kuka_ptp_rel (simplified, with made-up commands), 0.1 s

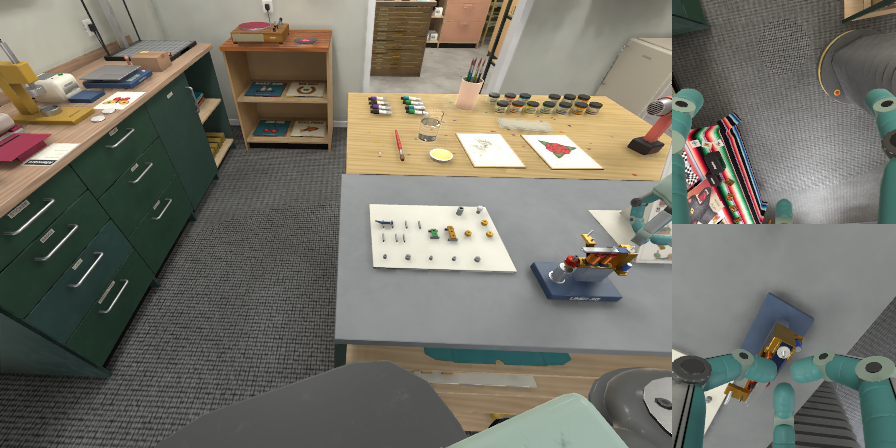R joints 61 101 -61 81 131 -111 -142, 265 -698 159, 0 0 -100, -94 35 0, 14, tips 0 -16 132, 13 8 132, -13 7 132. L joints 3 135 5 100 -79 109 -115, 336 443 398, 0 0 -100, 0 -100 0, 142, tips 0 82 147, 71 -41 147, -71 -41 147. Torso joints 409. Base. Head -18 45. Camera 100 -26 566, 67 -22 -71, -31 -95 0

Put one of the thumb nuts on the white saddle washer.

R: GRIP(14.9)
